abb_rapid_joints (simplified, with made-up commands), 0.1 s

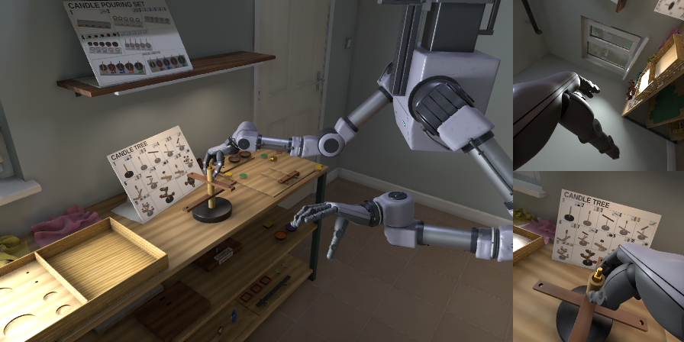R joints 38 -8 57 -12 -51 42, 725 -179 185, 22 34 -92, 88 -47 3, 21, tips 15 28 124, 22 64 126, 5 62 125, -12 42 57, -28 40 52. L joints -51 28 135 -74 -40 68, 314 365 309, 59 53 -61, -77 13 -62, 96, tips 15 12 123, 26 -105 124, 5 -106 125, -16 -106 122, -40 -102 103. Torso joints 561. Base. Camera 341 1115 851, 14 -89 -44, -99 -16 1
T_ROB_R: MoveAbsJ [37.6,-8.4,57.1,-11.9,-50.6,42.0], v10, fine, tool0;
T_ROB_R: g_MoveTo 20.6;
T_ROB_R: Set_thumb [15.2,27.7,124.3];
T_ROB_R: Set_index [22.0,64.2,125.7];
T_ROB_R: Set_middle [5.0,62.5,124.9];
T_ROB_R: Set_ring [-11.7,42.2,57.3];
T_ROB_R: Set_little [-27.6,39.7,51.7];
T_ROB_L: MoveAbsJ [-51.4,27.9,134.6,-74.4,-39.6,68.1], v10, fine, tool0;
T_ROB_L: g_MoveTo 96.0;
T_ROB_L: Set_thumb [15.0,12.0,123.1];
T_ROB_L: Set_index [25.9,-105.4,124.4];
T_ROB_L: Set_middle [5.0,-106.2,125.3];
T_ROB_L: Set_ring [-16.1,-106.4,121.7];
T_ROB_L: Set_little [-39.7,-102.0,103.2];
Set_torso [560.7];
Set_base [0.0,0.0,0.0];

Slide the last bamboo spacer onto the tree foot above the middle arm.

T_ROB_R: MoveAbsJ [37.6,-8.4,57.1,-12.0,-50.6,42.0], v10, fine, tool0;
T_ROB_R: g_MoveTo 5.8;
T_ROB_R: Set_thumb [16.3,34.1,123.0];
T_ROB_R: Set_index [22.0,59.5,124.3];
T_ROB_R: Set_middle [5.0,60.6,124.0];
T_ROB_R: Set_ring [-11.5,41.4,57.7];
T_ROB_R: Set_little [-27.4,39.8,51.6];
T_ROB_L: Set_thumb [15.0,11.9,123.1];
Set_base [0.1,-0.2,0.0];
